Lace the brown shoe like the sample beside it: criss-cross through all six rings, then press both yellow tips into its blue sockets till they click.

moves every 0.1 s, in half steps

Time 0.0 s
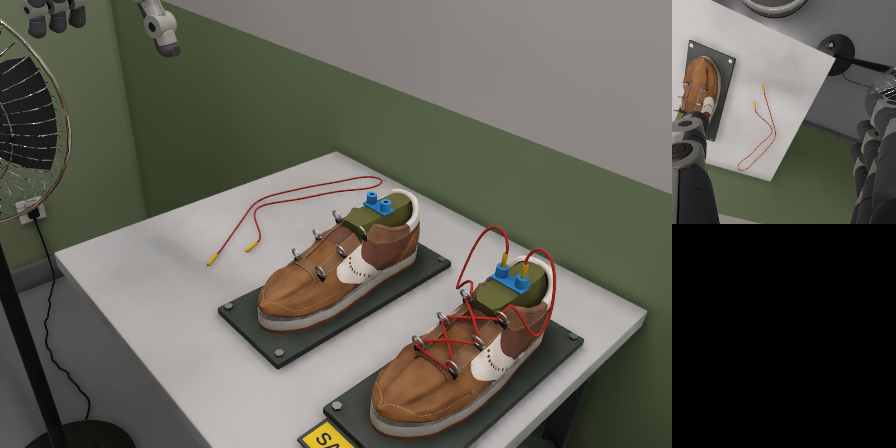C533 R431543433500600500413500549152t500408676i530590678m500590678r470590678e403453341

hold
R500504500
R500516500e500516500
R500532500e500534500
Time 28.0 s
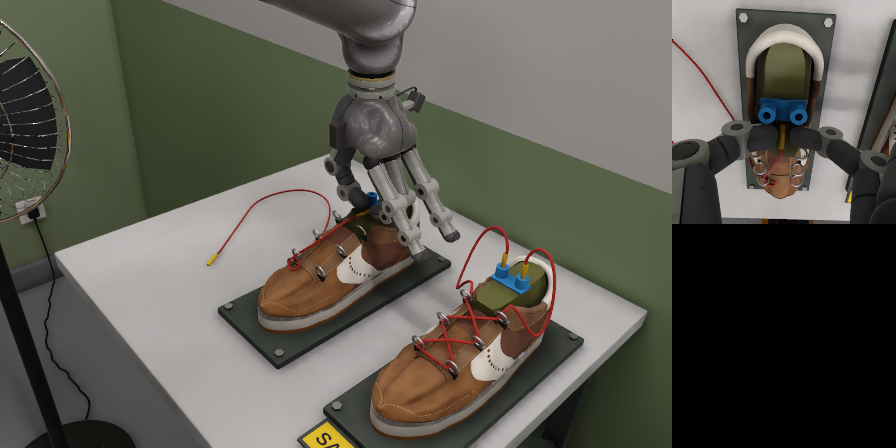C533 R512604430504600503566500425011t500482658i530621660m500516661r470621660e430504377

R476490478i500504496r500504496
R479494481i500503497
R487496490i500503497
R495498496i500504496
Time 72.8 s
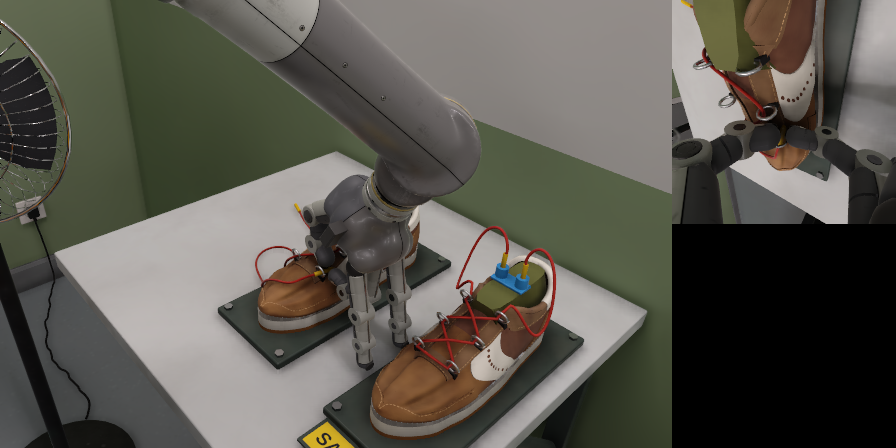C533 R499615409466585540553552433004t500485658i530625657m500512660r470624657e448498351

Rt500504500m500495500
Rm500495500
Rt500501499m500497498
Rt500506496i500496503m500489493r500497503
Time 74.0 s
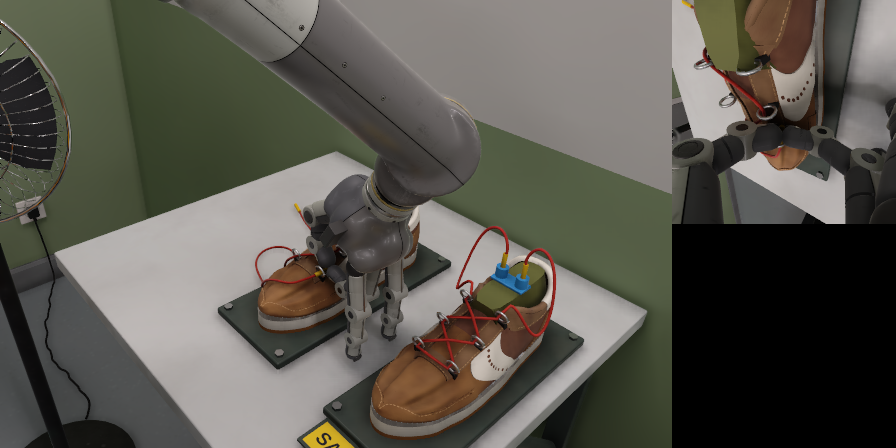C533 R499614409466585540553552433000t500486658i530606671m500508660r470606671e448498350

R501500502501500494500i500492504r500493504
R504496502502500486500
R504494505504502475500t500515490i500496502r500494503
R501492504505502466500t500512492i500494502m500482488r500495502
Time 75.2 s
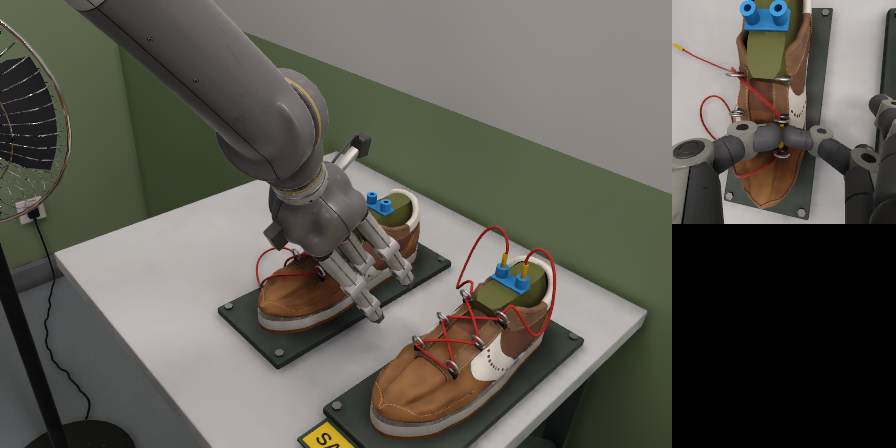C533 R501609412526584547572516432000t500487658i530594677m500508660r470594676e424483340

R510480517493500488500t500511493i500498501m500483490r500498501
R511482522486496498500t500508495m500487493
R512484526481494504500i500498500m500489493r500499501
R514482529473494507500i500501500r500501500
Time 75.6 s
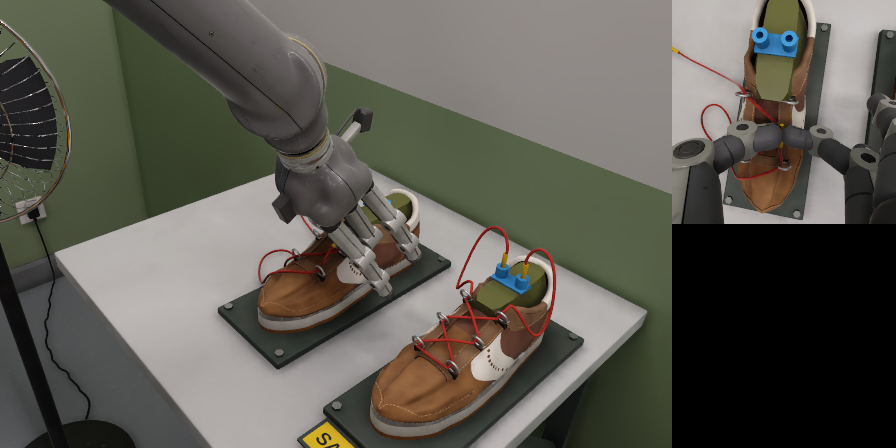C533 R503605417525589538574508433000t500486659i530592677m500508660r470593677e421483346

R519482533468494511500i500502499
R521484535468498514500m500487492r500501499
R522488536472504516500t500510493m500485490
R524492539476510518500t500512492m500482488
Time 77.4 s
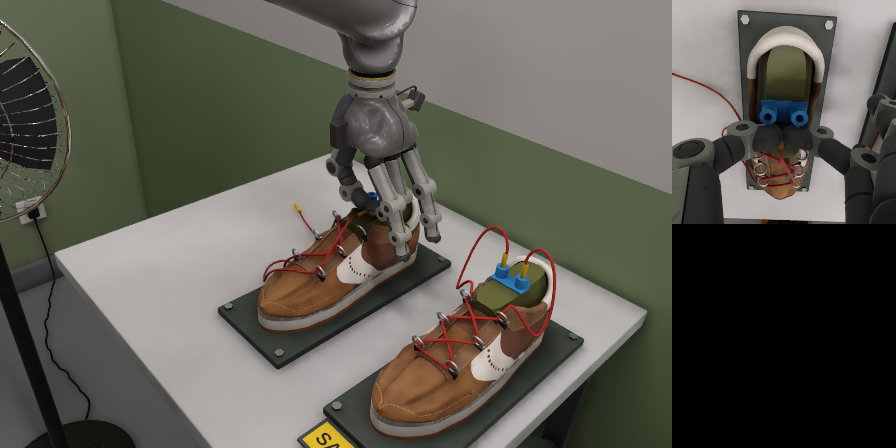C533 R512604431504600504567500425000t500486658i530592677m500509661r470592677e432504376

Rt500494500i500512494m500508500r500513494
Rt500496500i500517491r500517491
Ri500524486r500522488
Rr500519488
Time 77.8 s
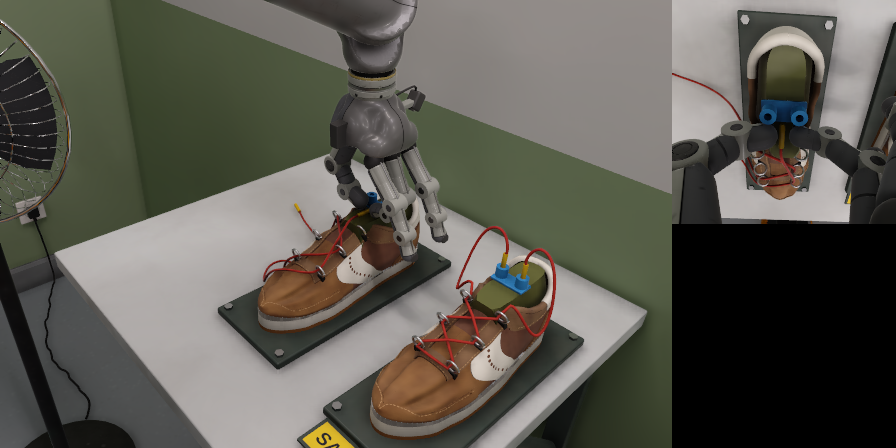C533 R512604431504600504567500425011t500481658i530607669m500516661r470607670e432504376

Ri500512492r500516489
R498500497i500509494r500510492
R488496491i500507494r500506495
R481492484i500505496r500503497
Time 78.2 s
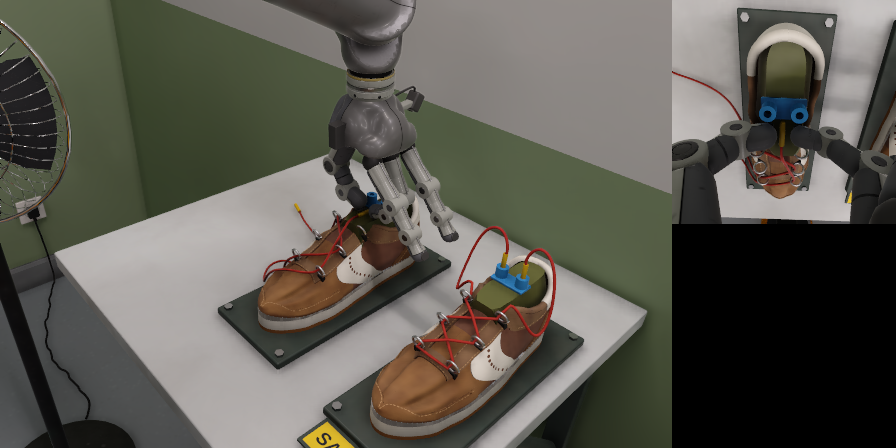C533 R511604430504600504567500425012t500481658i530622660m500516661r470623659e431503375

R477492479
R481492481r500501499
R488496491i500501499
hold
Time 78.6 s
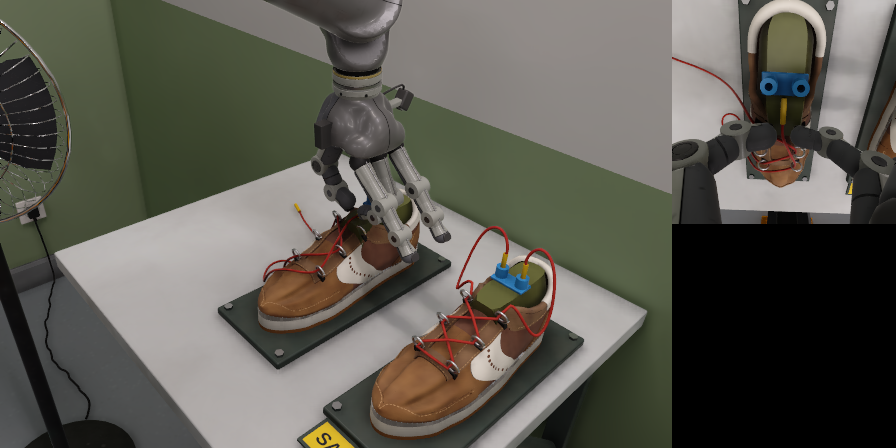C533 R507602427504600504567500425012t500481658i530624657m500516661r470625657e428499372

hold
hold
R502508499e510502497
R502516499t500505500m500495500
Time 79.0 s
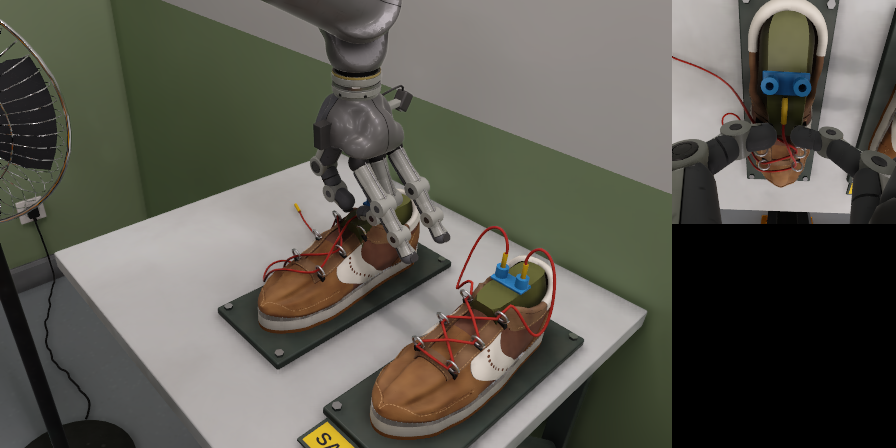C533 R507603427504600504567500425012t500481658i530625657m500516661r470625657e429499372

R502514499m500494500
Rt500505500
Rt500504500m500495500
Rt500504500m500495500
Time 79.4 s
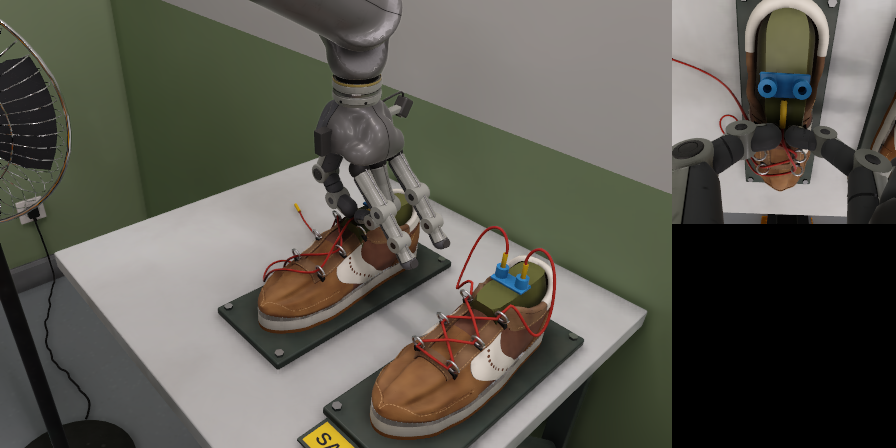C533 R508604427504600504567500425002t500486658i530625657m500511660r470625657e429500372

Rt500504500
Rt500504500
Rt500502499i500499501m500496498r500499501
Rt500506496i500494505m500488493r500494505
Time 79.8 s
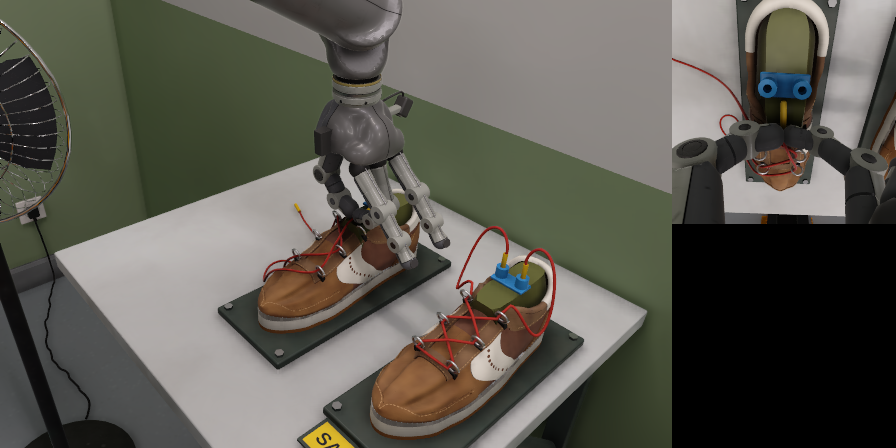C533 R508604427504600504567500425000t500488658i530625657m500508661r470625657e429500372

Rt500510493i500493506m500482488r500493506
Rt500511492i500493506m500480487r500493506
Ri500492506r500492506
Rt500508495i500492506m500485491r500492506
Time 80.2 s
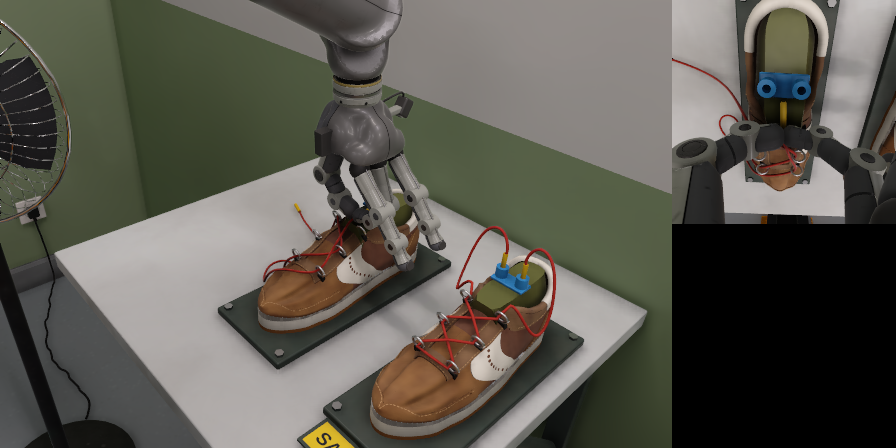C533 R508604427504600504567500425000t500489658i530617663m500507660r470617663e429500372

Rt500505497i500492506m500489494r500492506
Rt500503498i500492505m500493496r500492505
Ri500496503m500494497r500497502
R499498498498500501500t500503498i500501499r500501499
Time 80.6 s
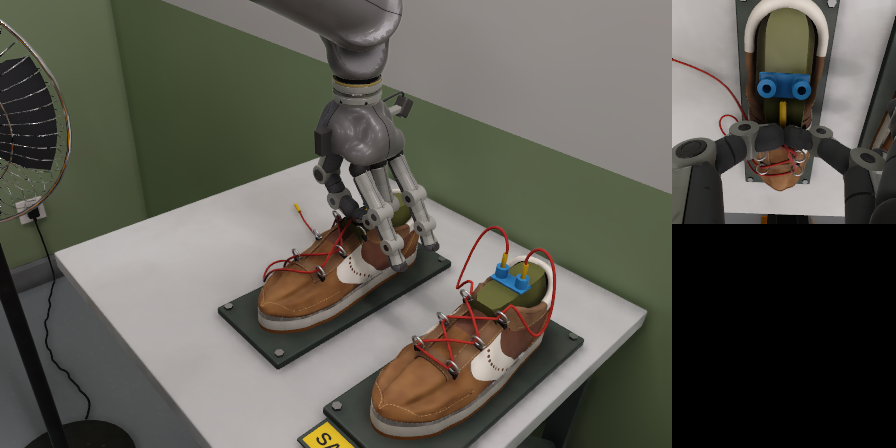C533 R508604427504600504567500425000t500488658i530608670m500507660r470607670e429500372

R495488496i500504497m500493496r500504497
R486482491497498500500t500504498i500503498m500492496
R469490481493492498500t500505497i500499501m500492495r500499501
R455502476489486496500i500493504m500491495r500493504
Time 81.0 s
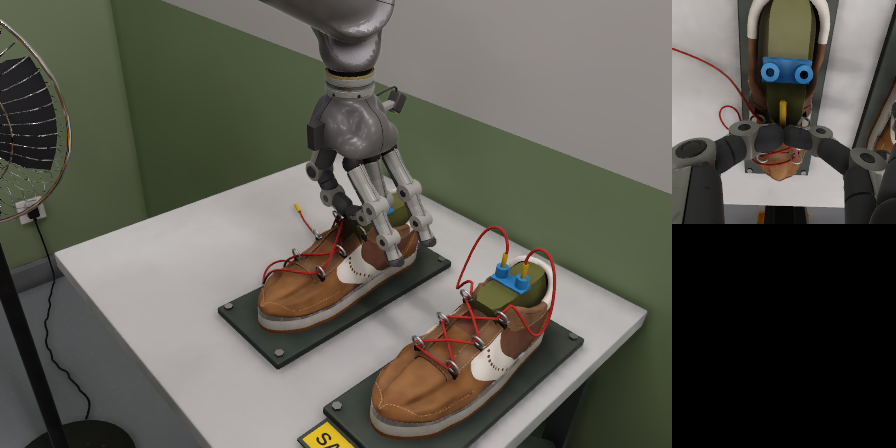C533 R504602424505600501569497427000t500488658i530611667m500507661r470611667e426497370

R445512473486484495500i500492505m500490494r500492505
R443516470486482495500t500506497i500493504r500493504
R442516468486482495500i500493504r500492504
R450514473486486495500t500506496i500494503m500489493
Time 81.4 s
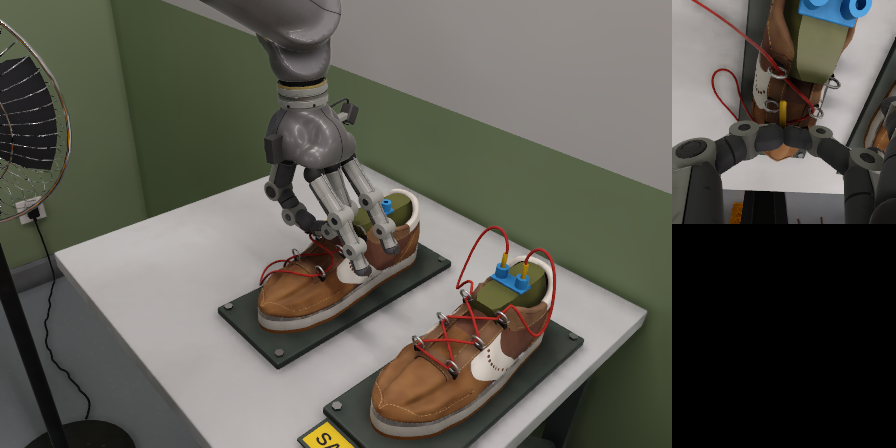C533 R492605418509599492577488438000t500488658i530603673m500507661r470602673e417492368

R472508486492492499500i500494503m500490494r500494503
Rt500505497i500496502r500495502
R502500499498500501500t500506497i500496502
R500500500t500505497
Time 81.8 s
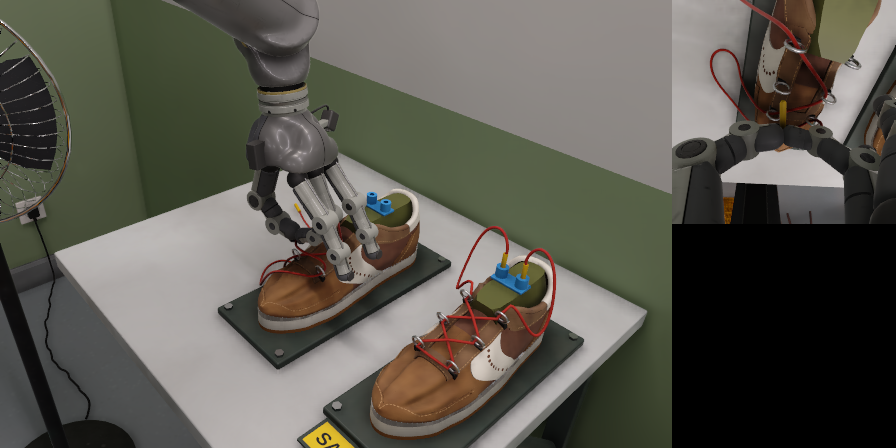C533 R488606416510599489579485441000t500488658i530597676m500507661r470595676e415491367

hold
hold
hold
hold
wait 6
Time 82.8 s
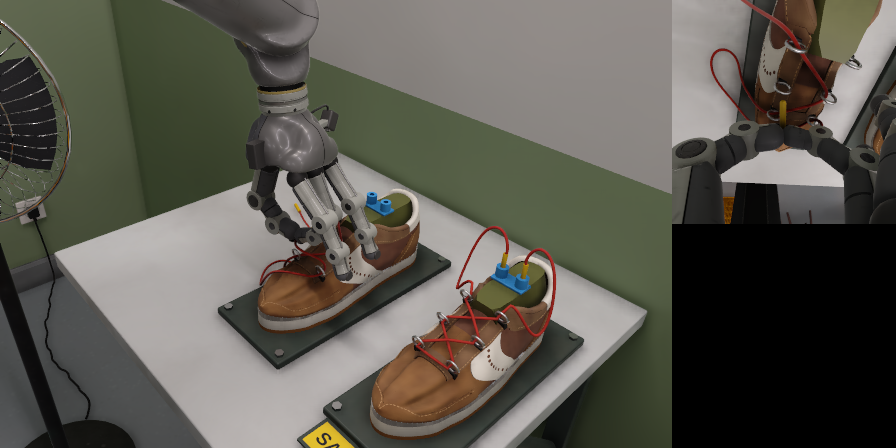C533 R488606416510599489579485441000t500488658i530595676m500507661r470594676e415491367

hold
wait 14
R500512500
R503522500
R505518504
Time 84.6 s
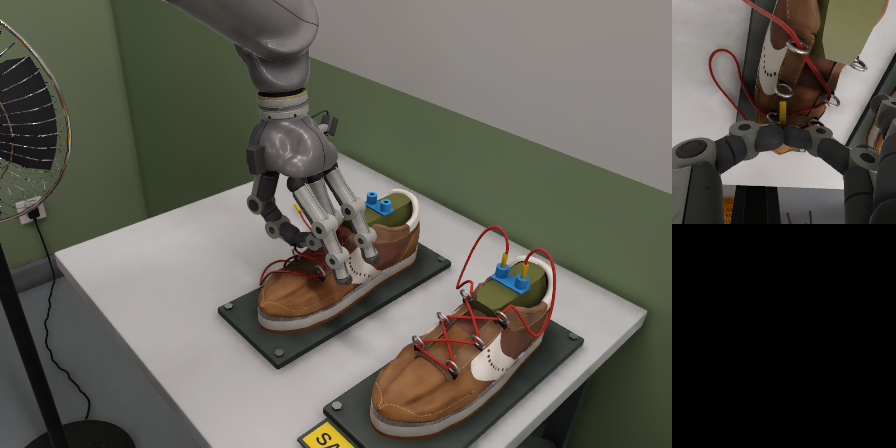C533 R488609416510599488579485441000t500488658i530595676m500507661r470594676e416492368

R507506510
R507500512500502497500
R507502512502506493500
R503502510506514488500
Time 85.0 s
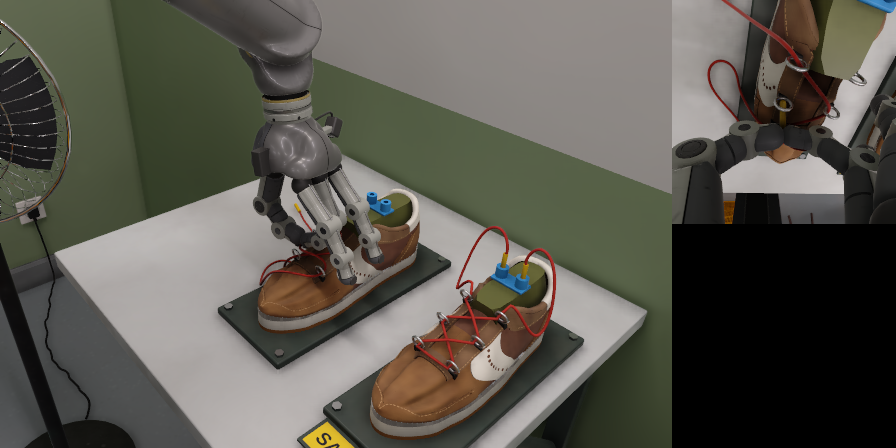C533 R490610418512599489578484439000t500488658i530595676m500507661r470594676e416493370

R502502509509520481500
R501502512511522477500t500506497m500489494
R501504512511520477500t500507496m500488493
R504504509507516482500t500508495m500486491
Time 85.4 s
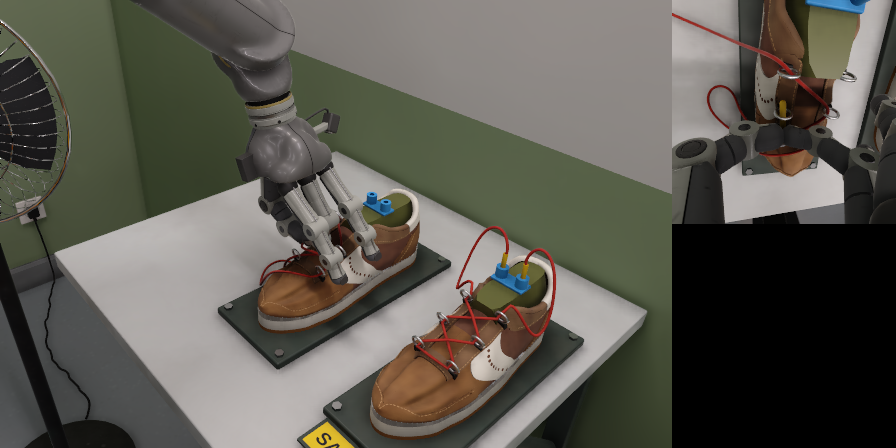C533 R491611421525596493564478427000t500488658i530595676m500507661r470594676e409492371

R506502508503512488500t500510494m500484490
R505502506502506493500t500509495i500499500m500485491
Rt500506497i500498500m500490494r500499501
Ri500499500
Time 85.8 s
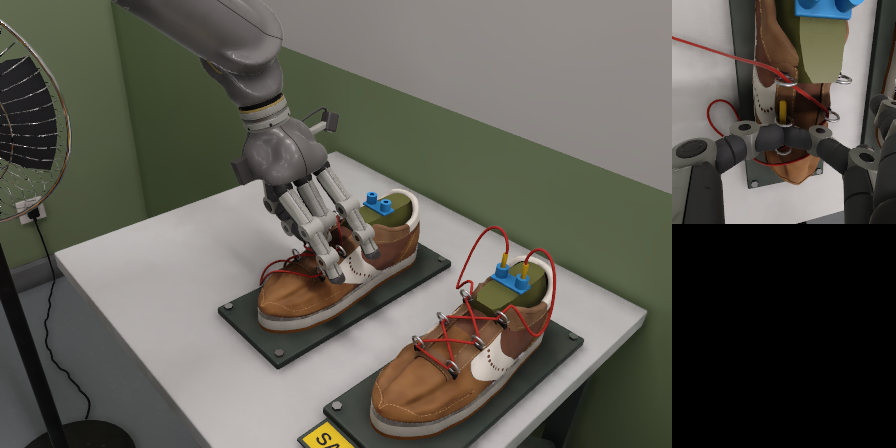C533 R492611422530595493559476423000t500488658i530594677m500507661r470594676e407493372

hold
Ri500501500r500501500
Rt500502498i500509496m500495496r500508496
Rt500496499i500517491m500504498r500519490
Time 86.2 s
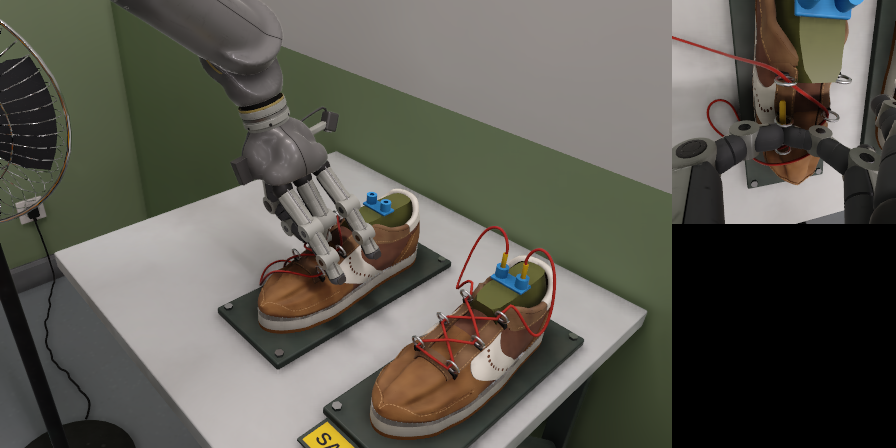C533 R492611422530595493559476423000t500488658i530598675m500507661r470598675e407493372

Rt500492499i500522487m500510499r500528482
Rt500491501i500520487m500511500
Rt500494501i500515488r500514489
Rt500497500i500510492
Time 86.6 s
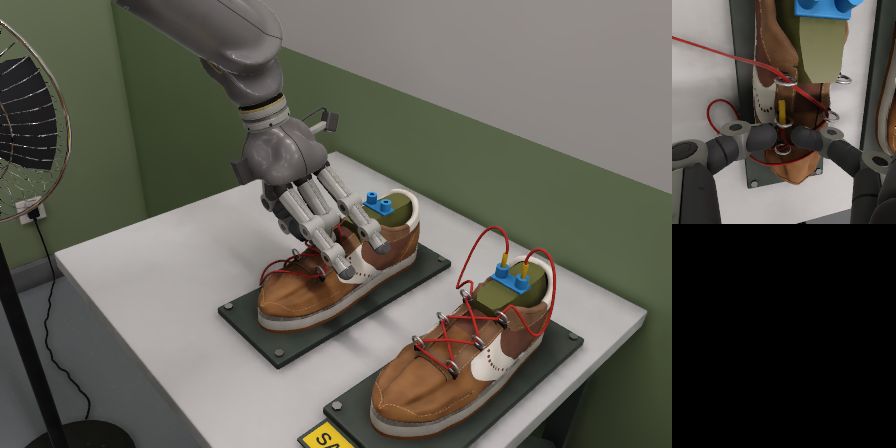C533 R492611422530595493559476423014t500480658i530620661m500518660r470623659e407493372

Rm500501500
R500498500
R500490503
R503482508499500498500
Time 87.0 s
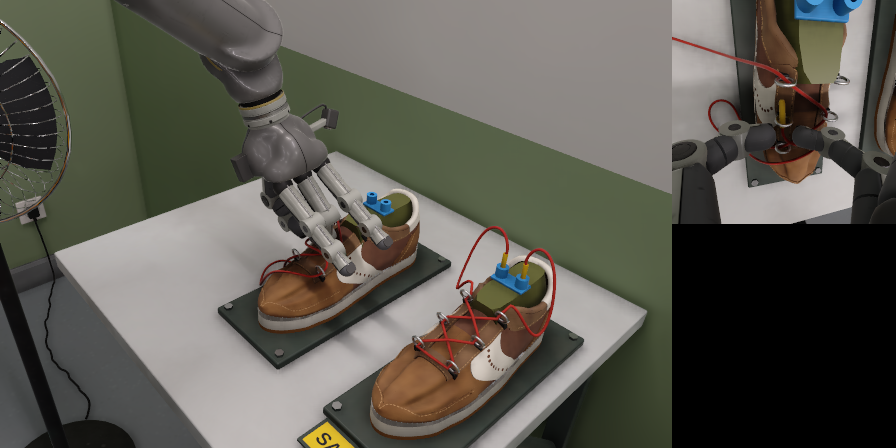C533 R492609423531595493559476423015t500480657i530625657m500518660r470624658e407492372

R515480516495498496500
R525484524492498493500
R519492519495498496500
hold
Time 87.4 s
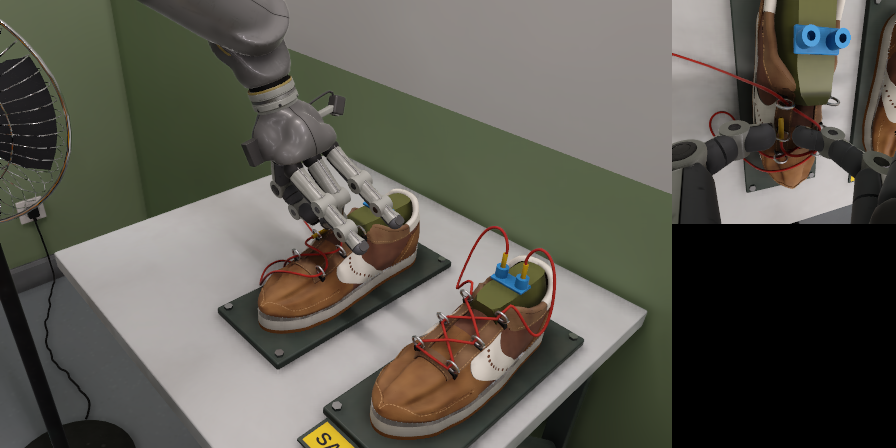C533 R496607426533594490559471425015t500480657i530625657m500518660r470624658e407495375

hold
hold
R500506503488508494500t500501500m500499499
R501508504474516489500t500502499i500499501m500496498r500500499
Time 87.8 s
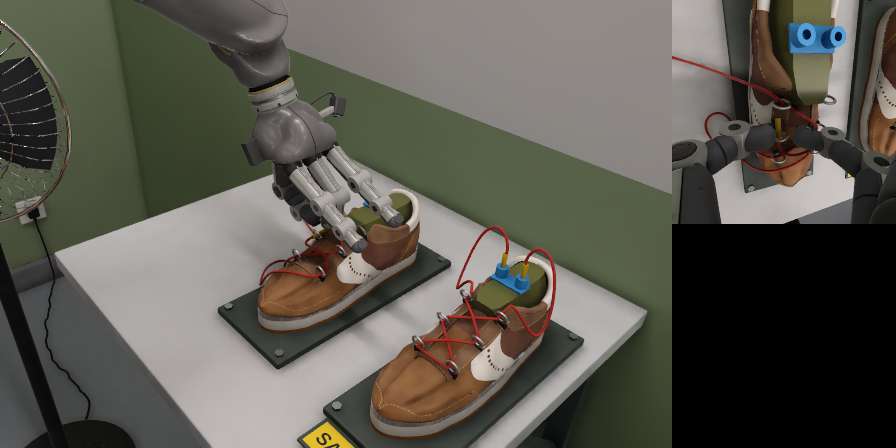C533 R496607426535592483555465424014t500480657i530625657m500518660r470624658e406497378

R497510510470516487500t500500501i500499500m500499500r500501499
R499510506473516487500t500502500i500499501m500496499r500500499
R503512500481512491500t500504498i500496504m500494497r500498501
R504514499489506496500t500501500i500504496m500501500r500505496
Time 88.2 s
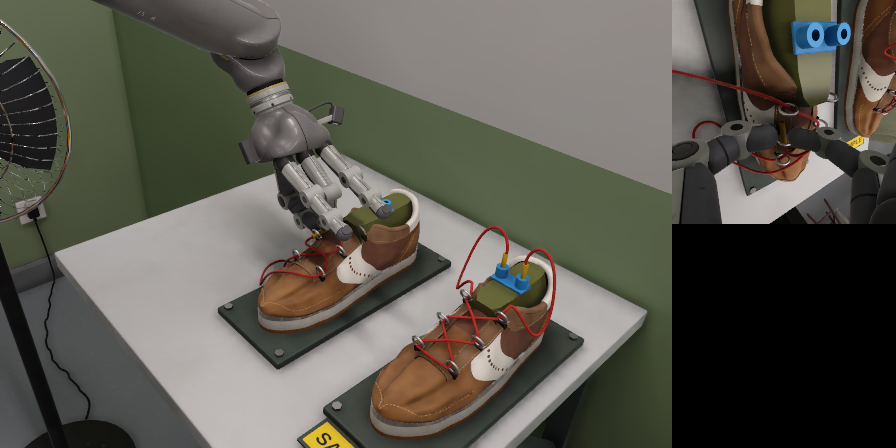C533 R496610427539585464545449427007t500483657i530621660m500513658r470618663e403508390

Ri500503497r500505496
Rm500504502r500505496
Rt500503501m500497502r500504496
R500502500t500505501m500496501
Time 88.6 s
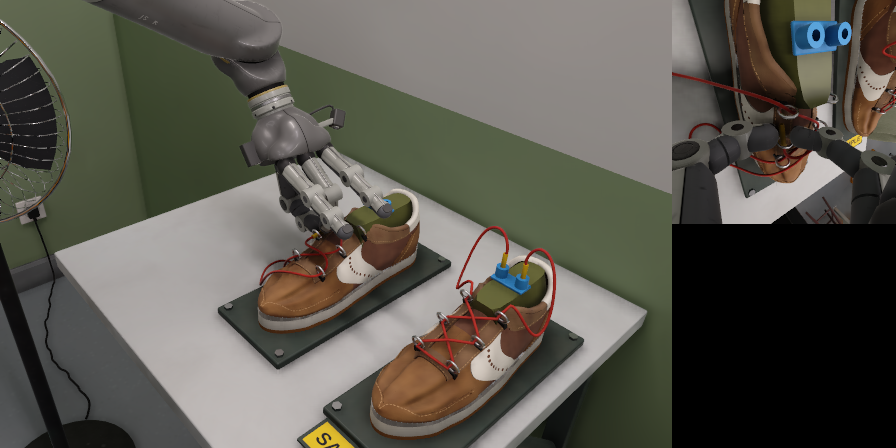C533 R496610426539584463544448427008t500483658i530625657m500515660r470623659e403509391

Rt500505500m500496500
Rt500505500m500495500
Rt500499500m500495500
Rm500495500
